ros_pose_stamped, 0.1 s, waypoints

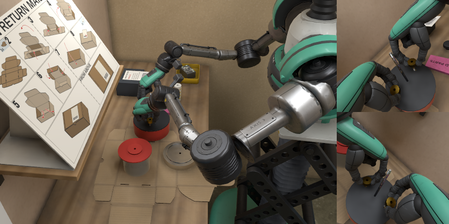R 513 -62 97, -10 18 -98, 87 49 0, 17, tips 15 30 124, 24 61 125, 6 62 125, -10 43 56, -22 42 51. L 496 21 88, -6 -20 -98, -94 33 -1, 17, tips 16 -31 124, 23 -62 125, 7 -64 125, -10 -43 56, -22 -42 51. Base. Camera 238 883 839, 17 -76 -62, -98 -22 0
right_pose: {position: {x: 0.5129, y: -0.0617, z: 0.0967}, orientation: {x: -0.500, y: -0.860, z: -0.053, w: 0.090}}
right_gripper: {position: 0.0169}
right_thumb: {thumb_x: 0.0151, thumb_y: 0.0299, thumb_z: 0.1240}
right_index: {index_x: 0.0236, index_y: 0.0614, index_z: 0.1249}
right_middle: {middle_x: 0.0056, middle_y: 0.0621, middle_z: 0.1249}
right_ring: {ring_x: -0.0100, ring_y: 0.0428, ring_z: 0.0558}
right_little: {little_x: -0.0218, little_y: 0.0415, little_z: 0.0508}
left_pose: {position: {x: 0.4959, y: 0.0213, z: 0.0880}, orientation: {x: 0.574, y: -0.812, z: 0.066, w: 0.084}}
left_gripper: {position: 0.0170}
left_thumb: {thumb_x: 0.0156, thumb_y: -0.0308, thumb_z: 0.1243}
left_index: {index_x: 0.0235, index_y: -0.0621, index_z: 0.1250}
left_middle: {middle_x: 0.0067, middle_y: -0.0636, middle_z: 0.1252}
left_ring: {ring_x: -0.0100, ring_y: -0.0428, ring_z: 0.0559}
left_little: {little_x: -0.0219, little_y: -0.0420, little_z: 0.0511}
base: {forward: 0.0000, left: 0.0000, turn_left: 0.000}

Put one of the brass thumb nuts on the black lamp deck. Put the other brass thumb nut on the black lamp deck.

right_pose: {position: {x: 0.5102, y: -0.0587, z: 0.0890}, orientation: {x: -0.500, y: -0.860, z: -0.053, w: 0.090}}
right_gripper: {position: 0.0020}
right_thumb: {thumb_x: 0.0162, thumb_y: 0.0407, thumb_z: 0.1211}
right_index: {index_x: 0.0229, index_y: 0.0573, index_z: 0.1240}
right_middle: {middle_x: 0.0063, middle_y: 0.0574, middle_z: 0.1235}
right_ring: {ring_x: -0.0102, ring_y: 0.0431, ring_z: 0.0557}
right_little: {little_x: -0.0208, little_y: 0.0398, little_z: 0.0525}
left_pose: {position: {x: 0.4960, y: 0.0210, z: 0.0810}, orientation: {x: 0.570, y: -0.815, z: 0.066, w: 0.083}}
left_gripper: {position: 0.0034}
left_thumb: {thumb_x: 0.0163, thumb_y: -0.0418, thumb_z: 0.1213}
left_index: {index_x: 0.0226, index_y: -0.0572, index_z: 0.1237}
left_middle: {middle_x: 0.0064, middle_y: -0.0576, middle_z: 0.1231}
left_ring: {ring_x: -0.0103, ring_y: -0.0424, ring_z: 0.0562}
left_little: {little_x: -0.0213, little_y: -0.0411, little_z: 0.0516}
base: {forward: -0.0005, left: 0.0002, turn_left: 0.000}
